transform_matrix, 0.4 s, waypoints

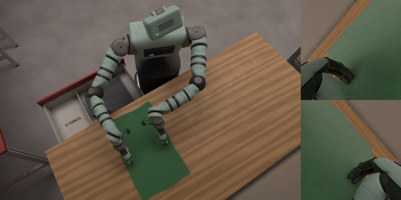R 718 -272 188, 0 0 -100, 94 34 0, 50, tips 13 8 105, 18 71 105, 3 71 105. L 644 -67 188, 0 0 -100, -94 -34 0, 50, tips 12 -8 104, 18 -70 105, 3 -71 105. Base. Camera 920 -131 1424, -40 3 -92, 14 99 -3
right matrix: -0.338 0.941 0.000 0.718 0.941 0.338 -0.002 -0.272 -0.002 -0.001 -1.000 0.188; gripper: 0.050; thumb: 0.013 0.008 0.105; index: 0.018 0.071 0.105; middle: 0.003 0.071 0.105
left matrix: 0.341 -0.940 0.003 0.644 -0.940 -0.341 -0.002 -0.067 0.003 -0.002 -1.000 0.188; gripper: 0.050; thumb: 0.012 -0.008 0.104; index: 0.018 -0.070 0.105; middle: 0.003 -0.071 0.105
base: 0.000 0.000 0.000

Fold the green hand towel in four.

right matrix: -0.345 0.938 -0.002 0.718 0.938 0.345 0.002 -0.272 0.002 -0.001 -1.000 0.185
left matrix: 0.341 -0.940 0.003 0.644 -0.940 -0.341 -0.002 -0.067 0.003 -0.002 -1.000 0.184; thumb: 0.013 -0.008 0.104; index: 0.018 -0.071 0.106
